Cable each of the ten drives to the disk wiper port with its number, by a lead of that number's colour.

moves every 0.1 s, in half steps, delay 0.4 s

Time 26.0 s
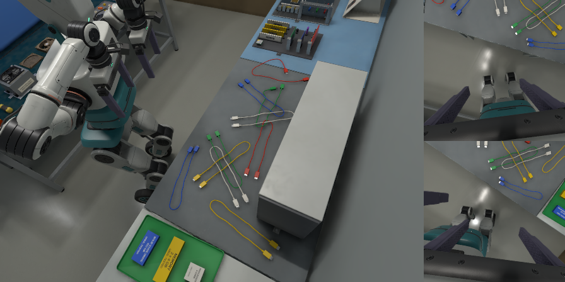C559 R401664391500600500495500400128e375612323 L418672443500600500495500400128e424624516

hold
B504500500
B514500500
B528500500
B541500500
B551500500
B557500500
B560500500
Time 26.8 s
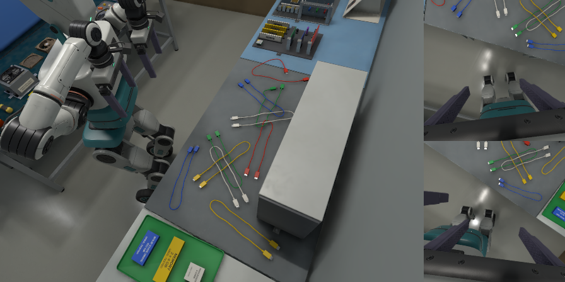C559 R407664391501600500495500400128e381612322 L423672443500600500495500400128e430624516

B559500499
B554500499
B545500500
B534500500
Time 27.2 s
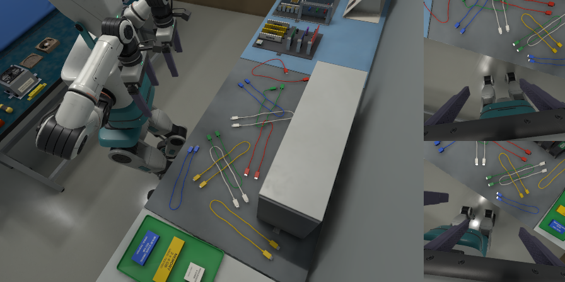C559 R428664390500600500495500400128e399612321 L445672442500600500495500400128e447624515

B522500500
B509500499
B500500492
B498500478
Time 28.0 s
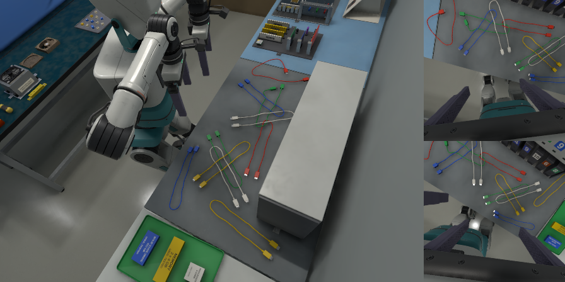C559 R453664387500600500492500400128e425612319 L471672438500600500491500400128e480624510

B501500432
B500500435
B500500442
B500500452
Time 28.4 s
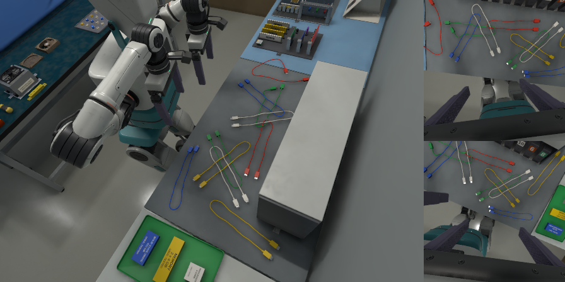C559 R445664378500600500476500403128e410612316 L471672426500600500476500403128e488624499

B500500465
B500500481
L502500502
R502500502
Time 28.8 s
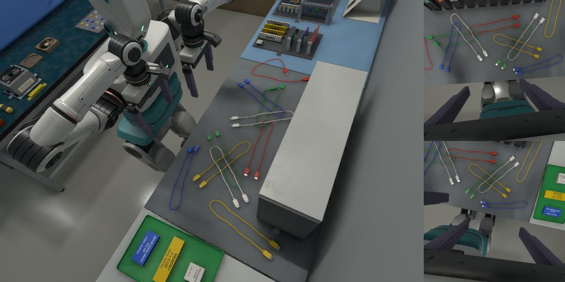C559 R432664369500600500457500410128e381612316 L467672411500600500457500410128e500624475

hold
hold
hold
hold
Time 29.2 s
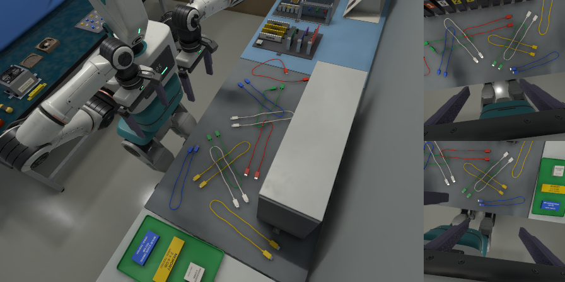C559 R429664368500600500454500411128e377612316 L466672408500600500454500411128e502624472

R500500502502502500500
R501498504504504502500
R503498506506508503500
R503498508509512505500e511510493
R503496510511516507500e515514490
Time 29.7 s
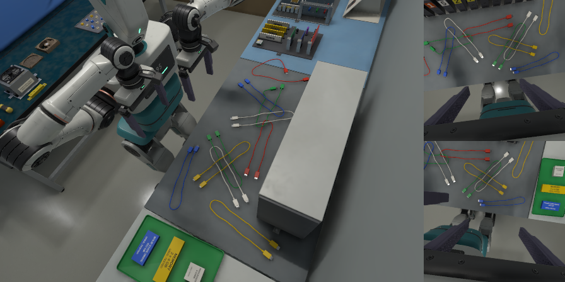C559 R430664369500600501453501412128e377612316 L466672408500600500454500411128e502624472

R504494513513520510500e517514490
R506492517517522510500e520516488
R508490519519526512500e520520486
R510488517520530517500e522522487
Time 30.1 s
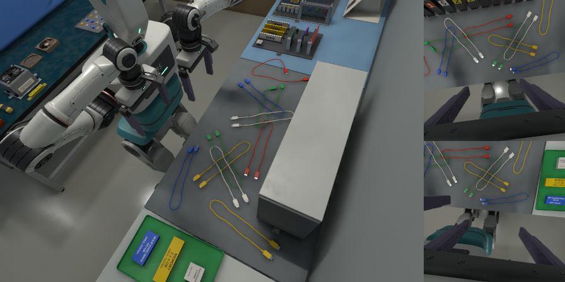C559 R430663370496600507446504416128e380614315 L466672408500600500454500411128e502624472

R510486517524532521500e524526485
R512484518525536523500e526532483
R514482516525538527500e526534483
R518478514526540531500e528536485
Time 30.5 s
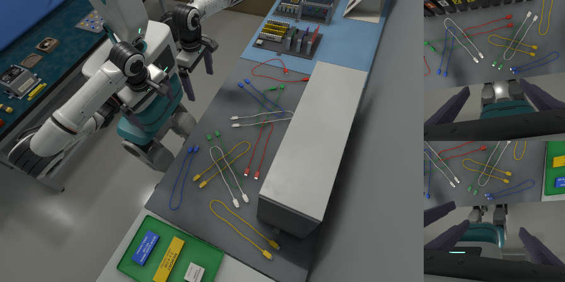C559 R432661374489597522429508430128e384618313 L466672408500600500454500411128e502624472

R521476513528542538500e528540485
R523474507527542542500e528544485
R526472501529544546500e522552483
R529470497530544550500e520558482
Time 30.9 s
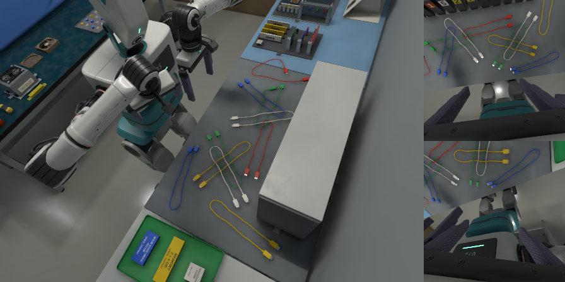C559 R434657377481589542413504451128e389623310 L466672408500600500454500411128e502624472

R531468492534540553500e516560484
R534464488540538553500e506562485
R532454486548536550500e490568483
R526438481562534540500e466568482
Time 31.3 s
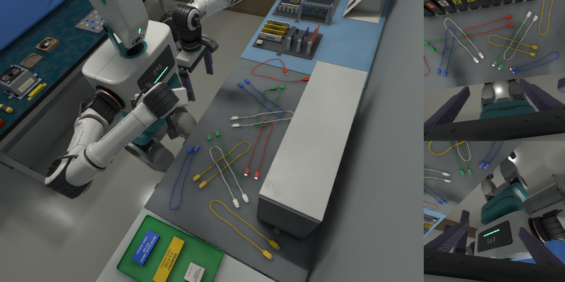C559 R440651379473568568404480481128e395633306 L466672408500600500454500411128e502624472

R523414475575536525500e436570480
R518394468580542508500
R515394460575550497500
R516404452565556496500
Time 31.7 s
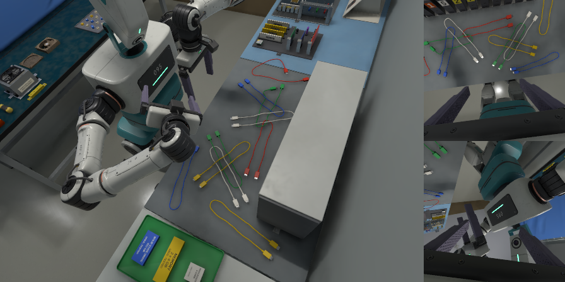C559 R448640375478523595417445494128e393651302 L466672408500600500454500411128e502624472

R521420442555560499500
R528444437546562506500
R536472436538564515500e391494531
R542504435529564526500
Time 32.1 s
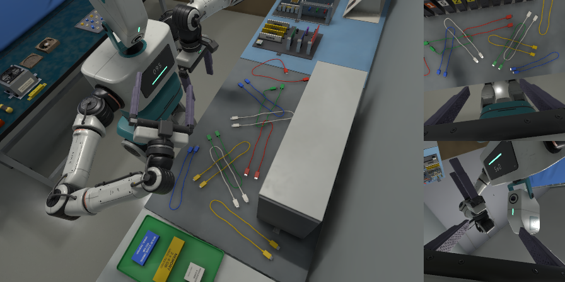C559 R451620367508472596416447492128e377660299 L466672408500600500454500411128e502623472

R548536433523560539500
R549566429520556551500e418462548
R546592421521552559500e427450550
R539606410528546564500e448448544
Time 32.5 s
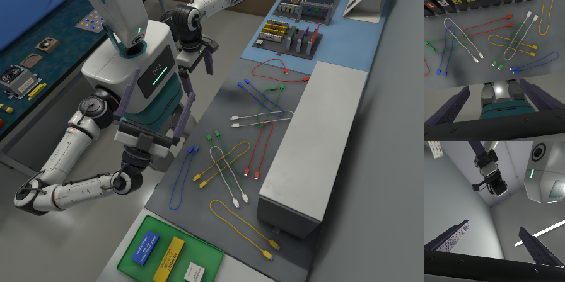C559 R459611352558448563424437518128e347660306 L466672408500600500454500411128e502624472

R529612397538544567500e465454536
R512610385547544564500e476452529
R493604380555544559500e485452526
R479600375566548556500e494454519
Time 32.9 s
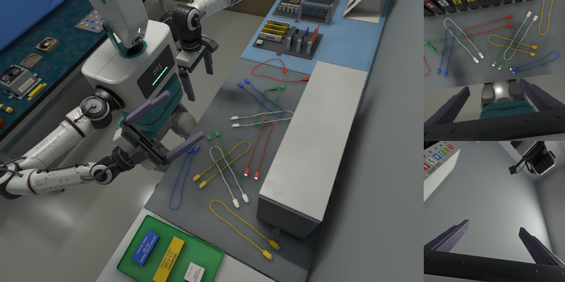C559 R468626337591469529461412527128e333653314 L466672408500600500454500411128e502624472

R465586371573556549500e502456514
R455570394570554539500e507462511
R448556413567554532500e509466507
R444546429563554528500e513464506
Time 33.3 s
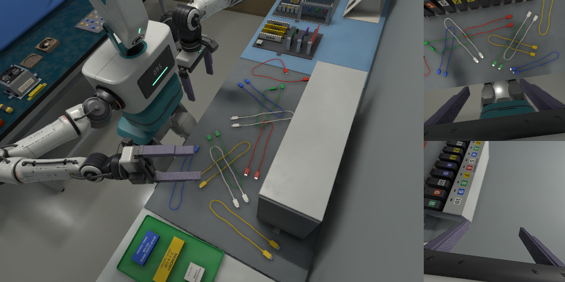C559 R469652309598516490515402488128e328640322 L466672408500600500454500411128e502624472

R442540447560554523500e516466504
R444532463554554521500e516470502
R446524477550552518500e518472502
R449520490546548516500e518474502
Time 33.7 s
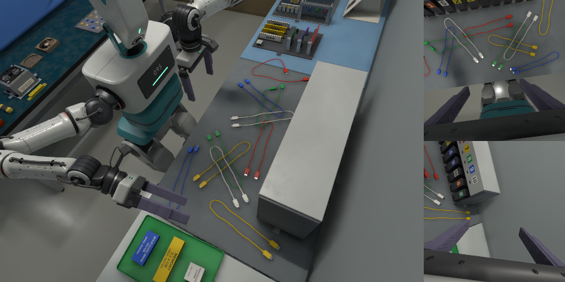C559 R458665289581551471521429433128e330632324 L466672408500600500454500411128e502624472

R454514498542544515500e518476500
R459508507538540515500e518478498
R464506512533536514500e518480500
R468504514529532514500e516482500
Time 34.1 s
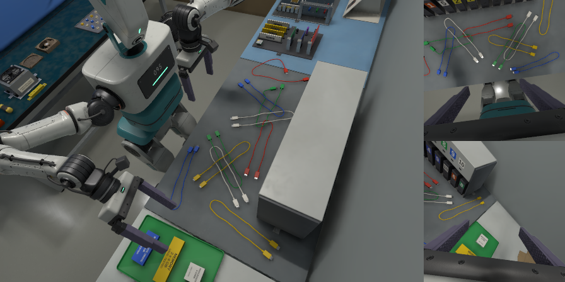C559 R446671283560574468497463407128e334626324 L466672408500600500454500411128e502624472

R472500517525528511500e514486500
R476498517521524511500e512488499
R480498518517520508500e512490499
R486498514515516508500e510490499
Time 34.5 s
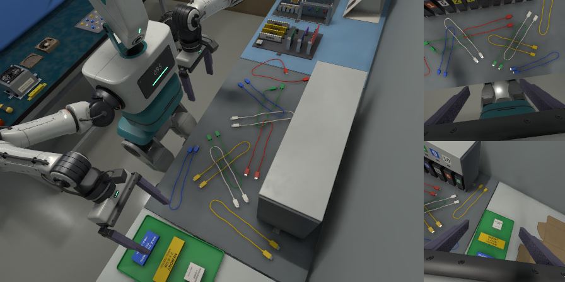C559 R438672285543587475472487405128e337621324 L466672408500600500454500411128e502624472

R489498511511512505500e508492499
R491498509507508505500e506496499
R495498505504506502500
R498500502
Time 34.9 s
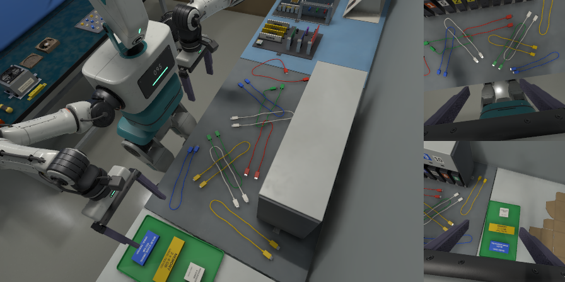C559 R433672289533593482458498409128e340619324 L466672408500600500454500411128e502624472

hold
hold
L515506522e500490534
L531512546498500498500e504494565
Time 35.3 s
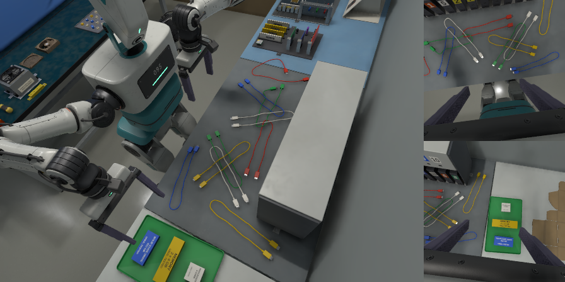C559 R432672290530594484453500412128e340618324 L466672408500600500454500411128e502624472

L544518568499500496500e512514584
L553522579499500496500e515530594
L558524586497500494500
L558524588497500492500
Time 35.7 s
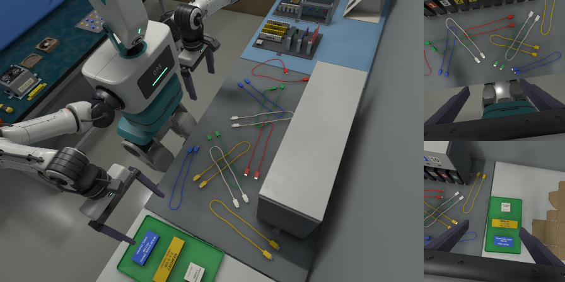C559 R432672290530594484453500412128e340618324 L470673413501600499454500411128e502623479

L558524588497500490500
L558524586495500489500
L558524586496500487500
L558524586496500485500
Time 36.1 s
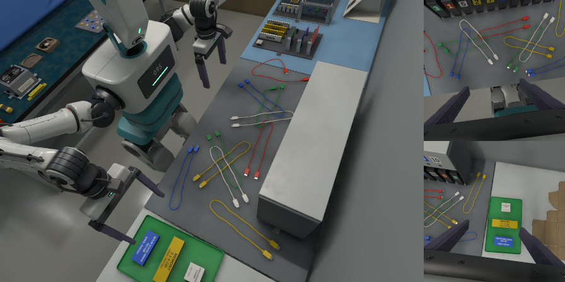C559 R432672290531594484453500412128e340618324 L482679432505600496454499411128e504631502

L558524586494500485500
L558524586494500487500
L558524588496500487500
L558524586496498487500
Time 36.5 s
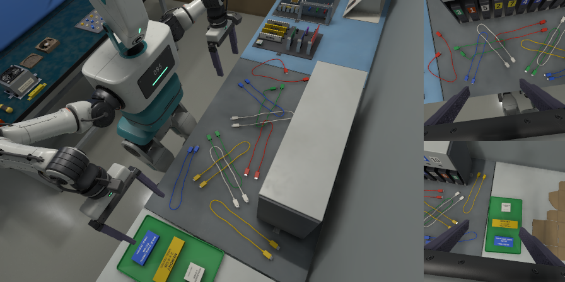C559 R432672290531594484453500412128e340619324 L495684451515599492453500412128e497643526

L558522586495498489500
L558522586497500492500
L558524586499500492500
L556524583499500494500
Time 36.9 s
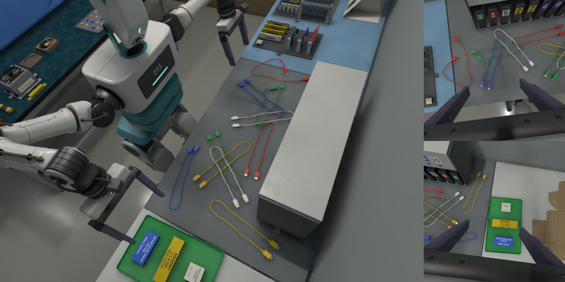C559 R432672290531594484453500412128e340619324 L508690470524596487453499412128e480655547

L546518568499500496500e451518518
L533512546e475516509
L517506522
hold
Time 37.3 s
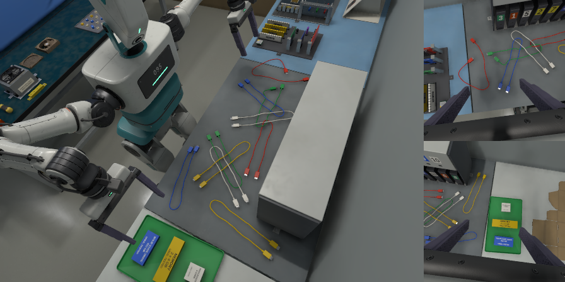C559 R432672290531594484453500412128e340618324 L521695489529594484453499412128e462661557

L500500500
L500500500500500498500
L500500500
hold
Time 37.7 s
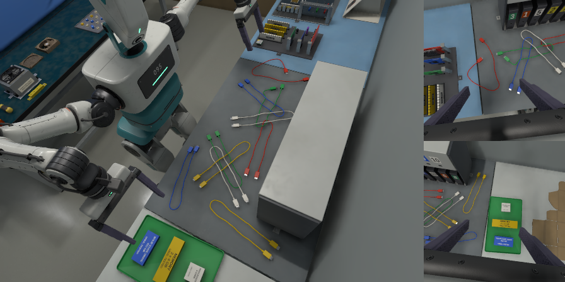C559 R432672290530594484453500412128e340618324 L525697496530594484453499412128e459663558

hold
R500502500502500500500
R498504500504504499500
R498508500507508495500
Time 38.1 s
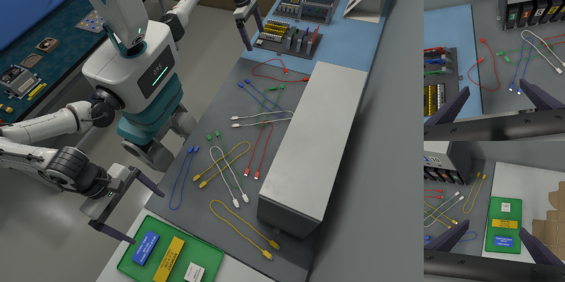C559 R432672290530594484453500412128e340618324 L525697496530594484453500412128e458663558

R496514500511512493500e487528488
R496520500515514492500e488540482
R500526502519516490500e486544482
R503532506524520489500e486550480
R509536511528522487500e491556477
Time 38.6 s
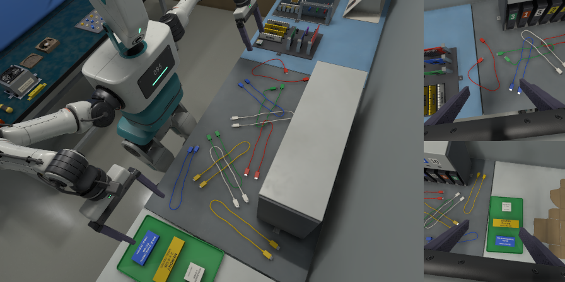C559 R432673290532594486451503413128e340620324 L525697496530594484453500412128e458663558

R518540518532520488500e495566473
R527542527533520490500e506572468
R538544537537518492500e514574467
R548542548539516493500e524576467
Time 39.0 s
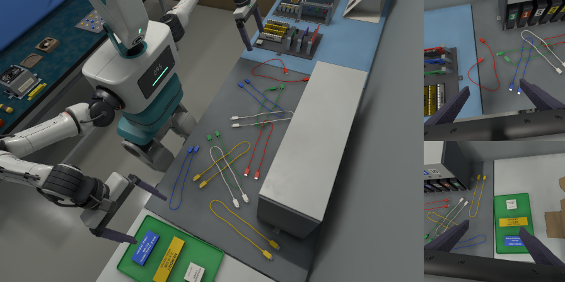C559 R432679291539592497439523424128e336633318 L525696496530594484453500412128e459664558

R559540560539514497500e539576464
R569532575538510501500e555572464
R574526588538506505500e569566466 Le500500502
R577518596535502508500e581554468 Le500500502
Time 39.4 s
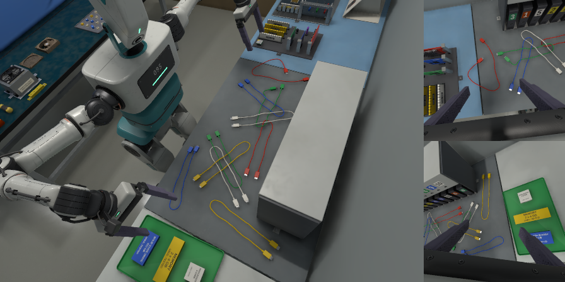C559 R439689298547587515432546443128e339649311 L525697496530594484453500412128e459664558

R578510606529498512500e594538471
R574502616522494515500e604524476
R566496621516494518500e609508483 Le498494500
R556494620509494521500e612488492
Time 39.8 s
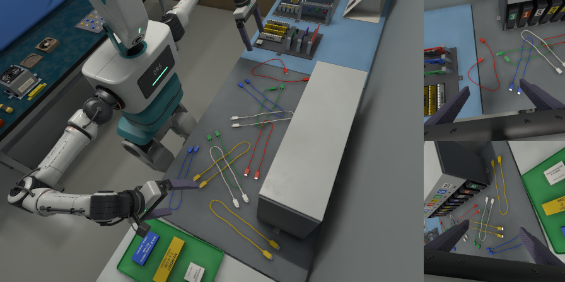C559 R454695316547580537428559464128e354664303 L525696496530594484453500412128e458663558

R544496616501494524500e613472500
R533496609493494525500e612460508
R522498597485496524500e602446519
R514502584477500521500e595436528
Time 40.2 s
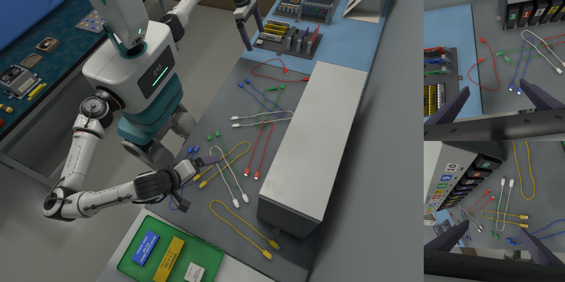C559 R470696342534579551421554469128e379666300 L525696496530594484453500412128e458663558

R508506569471504521500e586426537
R504510553468508518500e573420543
R500510534464510514500e562418550
R498508518463512510500e552420555
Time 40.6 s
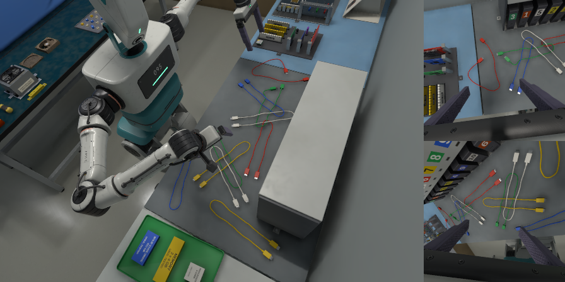C559 R476695363518587547414537464128e398658302 L525696496530594484453500412128e458663558

R499506506461514505500e541424557
R501504494461516503500e533428558
R502502486464516502500e523434557
R502498480468516498500e516444554
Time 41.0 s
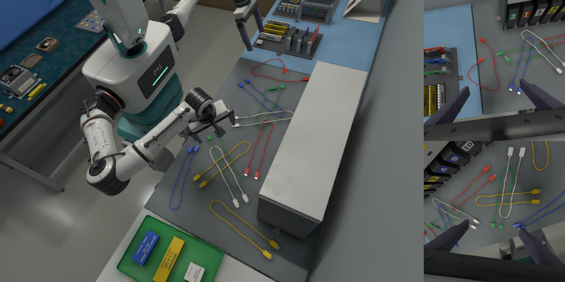C559 R477697375506597522409515462128e415640312 L525696496530594484453500412128e458663558

R503496478470514496500e510452548
R503494478474512495500e507458543
R502492482478512495500e506466537
R502492486482510496500e505476529
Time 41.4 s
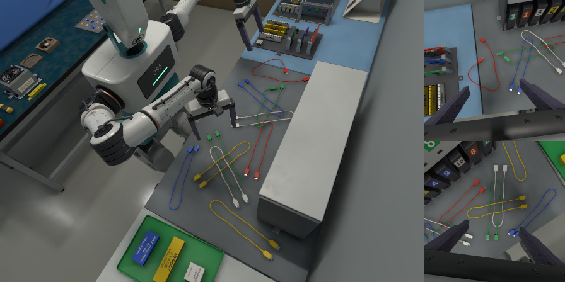C559 R477699373504599489404501472128e424621328 L525697496530594484453500412128e458663558

R501496488488506497500e502484520
R499498492494502499500
hold
hold
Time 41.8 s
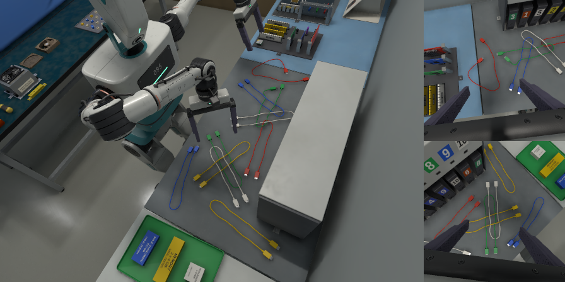C559 R478697369505595470402500482128e425614336 L525696496530594484453500412128e458663558

R504502500500500500460 L500502496500498500460
R519514494500500500460 L506514483500496500460
R536528486498500500460 L514530467500492500460
R555544479 L522546450500484500460
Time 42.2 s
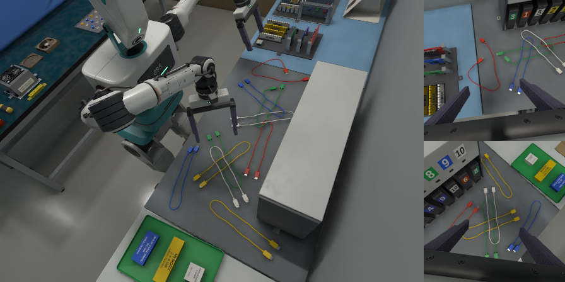C559 R478697368505594466401500484128e425613337 L525697496530594484453500412128e458663558

R569554476496500500460 L525554443500474500460
R576558473492500497460 L523552444500470500460
R576558473490498497462e545540530 L520546450500468500472
R574558473490498497500e544544534 L518540456500466500500
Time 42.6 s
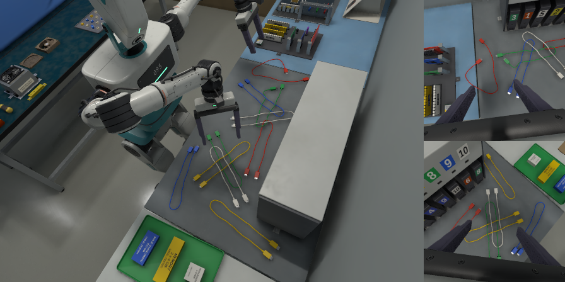C559 R485702365505594465401500484094e430617338 L528703489531594486460500408080e464661556

R572560473490500497500e542552531 L517538458498466500500
R563570476492500497500e537556527 L519540458498468500500
R551574478e532556522 L519546456500468500500
R530564484496498498500 L522556454500470498500
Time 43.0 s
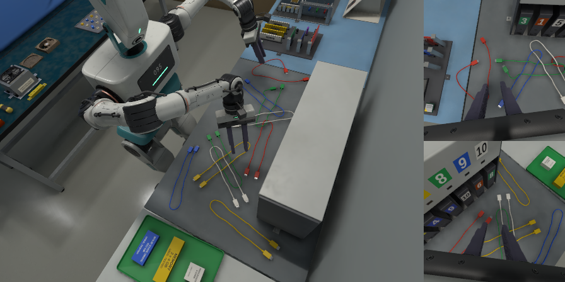C559 R500714360506592460401499484037e438625343 L532712479533594494480501402031e474660550

R513548490 L523564457500474498500
R504524497 L518558470498482500500
L512544485498490500500
R500500500 L504524497
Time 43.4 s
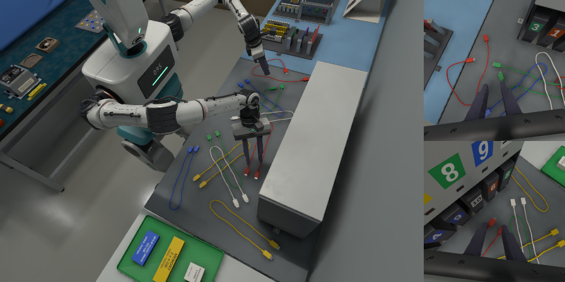C559 R512729354506590456401499485037e447637349 L536722469534594502505501400031e488659540

R500500500
L500500500500500500500
hold
R500504498
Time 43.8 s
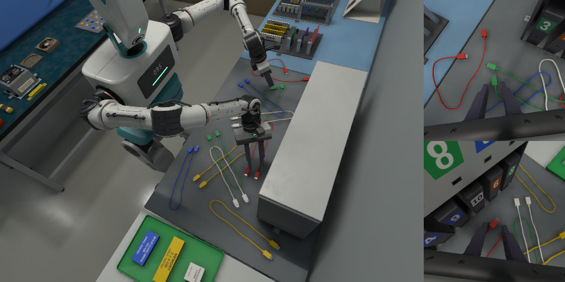C559 R513733354507589455401500484037e449642350 L540734463534594506517500402031e496663531

R501526490e503530488
R502548482500502500500e504546484
R502548482 L500500500
R501536490
R500524496
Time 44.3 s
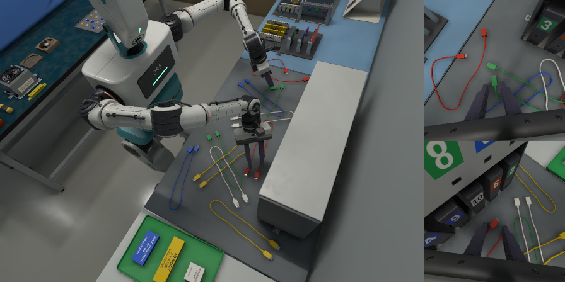C559 R513734353507589455401500484037e449644349 L540734463534594506518500402031e496663531

R502514498
R506508501
R512504503
R512502501
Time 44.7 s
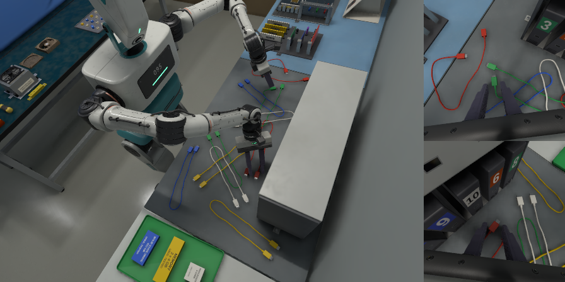C559 R513743350507589455401500485037e450650348 L540734463534594506517500402031e496663531

R508504501
R506504501
hold
hold
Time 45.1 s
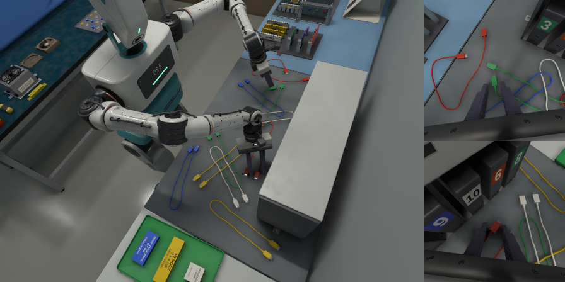C559 R515745350507589455401500485037e450652349 L540734463534594506517500402031e496663531

R502504500500500498463
hold
hold
hold
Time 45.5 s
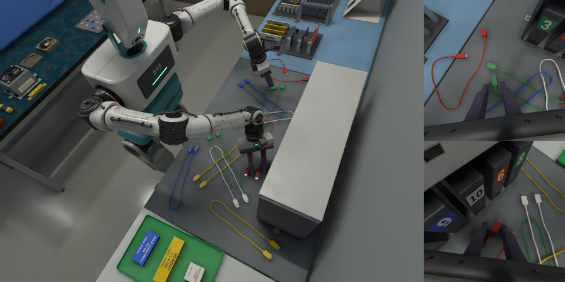C559 R515745350507589455401500485037e451653350 L540734463534594506517500402031e496663531

hold
hold
hold
hold
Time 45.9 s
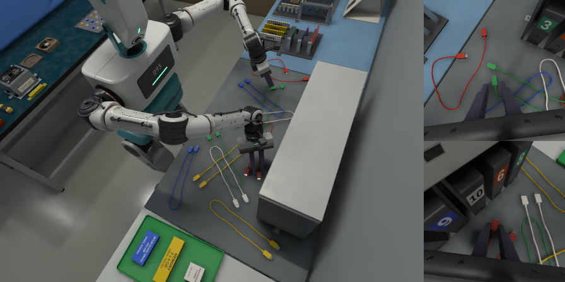C559 R516745350507589455401501485016e451652350 L540734464534594506517500402031e496663531

R500482502502496500500
R500458504500490500500
R497442506500480500500
R495442507498472502500e480450479
R494450501498468500500e477452475
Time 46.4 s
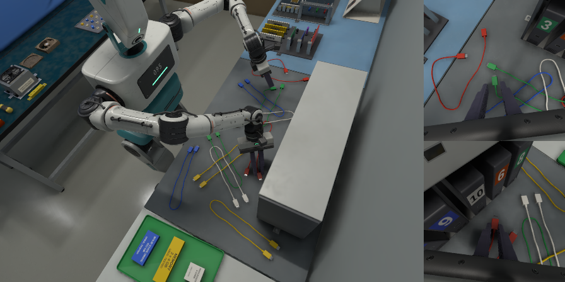C559 R516745351507589455401500485016e450651349 L540734463534594506517500402031e496663531

R490462497500468500500e472458468 Le500492500
R487472490500468500500
R484478486498466500500
R480484483498466500500
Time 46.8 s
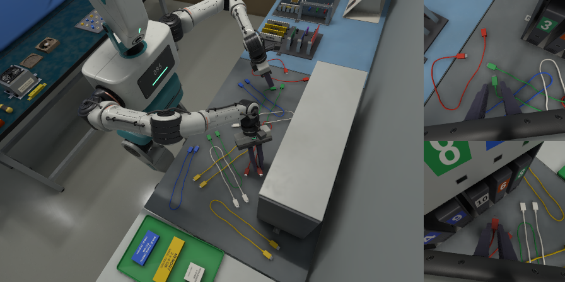C559 R515734352514589456404501471016e447644345 L540734463534594506517500402031e496663531

R478490481500468500500
R479496477500468500500
R477500475500468500500e455486456
R475504471500468500500e451492454
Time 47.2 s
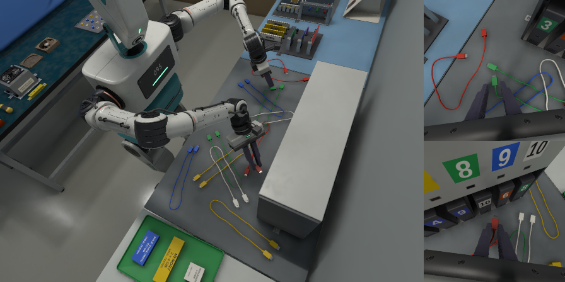C559 R512727350527588461417501444016e438634335 L540734463533594506517500402031e496662531

R478508467498468500500e446514445
R495526461498470500500e458540448
R517542458500474500500e475554459
R532536466500484498500e495550477
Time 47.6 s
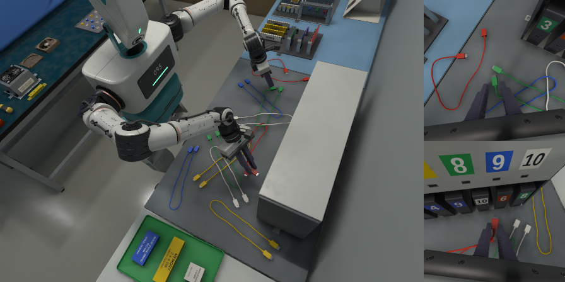C559 R507726345536588469434501425016e428632324 L540734463533594506517500402031e496661531

R533520478e507532495
R519506490
R506500497
hold
